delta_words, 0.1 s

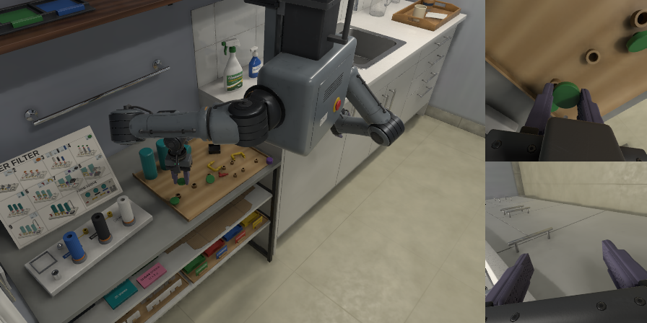R 485 1051 1495, 42 70 58, -37 71 -60, 94. L -247 1034 1095, 0 100 0, 100 0 -10, 36. Base. Camera 1118, 0 65 76, 100 0 0

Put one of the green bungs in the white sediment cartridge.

R near 1 L left 29 up 31 near 28 ccw 7 close 35 B500500500
